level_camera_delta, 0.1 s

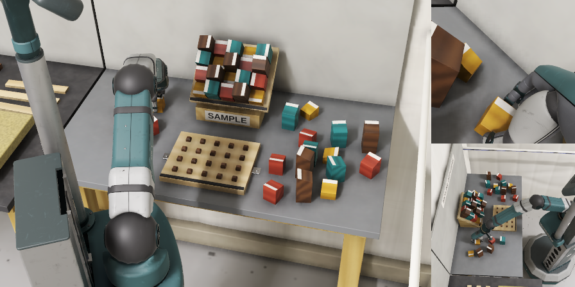R -239 1246 1605, -10 99 1, 13 0 99, 21, tips 15 21 124, 15 71 125, 6 44 68. Base. Camera 1270, -3 66 75, 100 4 0

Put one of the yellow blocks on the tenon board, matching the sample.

R500480499497492494485t501517497i502485497m500500497
